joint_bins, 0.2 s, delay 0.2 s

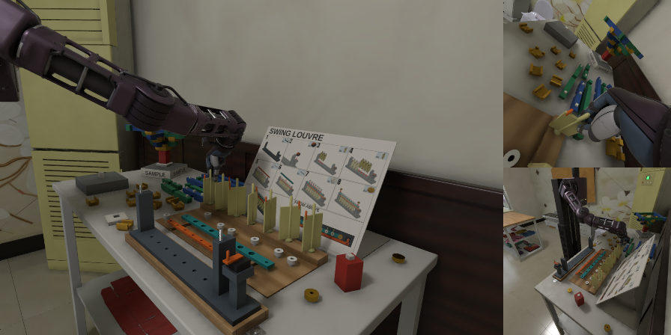R joints 55 26 -53 47 90 -69 -74, 578 -145 887, -1 0 -100, 21 98 0, 0, tips 13 32 104, 20 43 106, 6 45 105, -8 34 54, -18 33 49. Torso joints 760. Base. Camera 34 -905 1143, 66 71 -23, 74 -68 2

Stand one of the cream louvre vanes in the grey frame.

129 132 128 138 127 125 136 0 128 129 128 128 128 128 128 128 128 128 128 127 127 128 127 128 128 128 128
